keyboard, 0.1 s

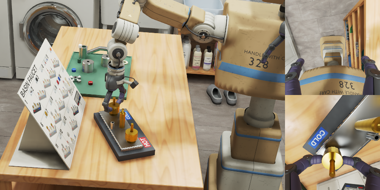R -38 887 1486, 0 100 1, -48 0 -88, 35, tips 0 -26 130, 0 25 130. L 521 623 1412, 0 100 0, -99 0 13, 126, tips 0 75 146, 0 -74 147. Base. Camera 1810, 4 48 87, 100 -8 0

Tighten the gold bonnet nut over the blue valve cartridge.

R> e2 x15 thumb 0 3 -2 index 0 -3 -2
